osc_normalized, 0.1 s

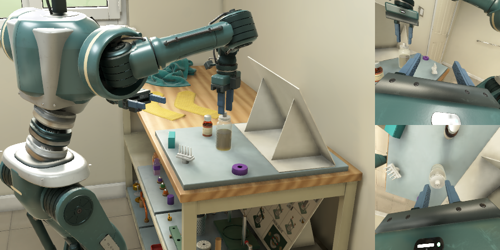R 510 -172 164, -1 -1 -100, 99 17 -1, 37. L 354 13 174, 1 -100 7, -100 -1 1, 80. Base. Camera -643 -1168 692, 65 67 -36, 72 -70 1

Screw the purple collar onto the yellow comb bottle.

[-0.038, -0.063, 0.027, -0.001, 0.006, 0.253, 0.27, 0.000, 0.000, 0.000, 0.000, 0.000, 0.000, -0.45, 0.000, 0.000, 0.000]
